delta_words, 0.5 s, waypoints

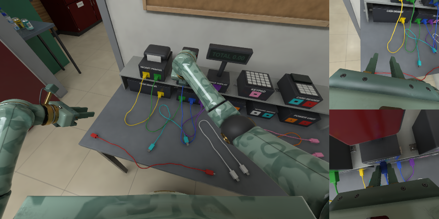R 103 449 520, 14 86 49, 96 -1 -27, 18. L -324 432 313, 37 72 59, 84 0 -54, 34. Base. Head 0 53. Camera 629, 0 80 60, 100 0 0

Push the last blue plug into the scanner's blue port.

R right 4 down 2 away 13 tipaway 1 close 18 L down 1 away 3 tipaway 0 B500500500
